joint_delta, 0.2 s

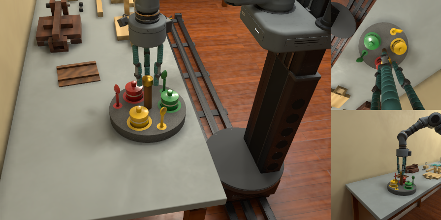R joints -3 -33 39 84 -18 66 -157, 560 254 1033, 0 0 -100, 9 100 0, 41. Torso joints 849. Base. Camera 677 1046 1647, -16 -72 -68, -98 19 3

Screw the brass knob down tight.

R497504499501500499544489 B500500500
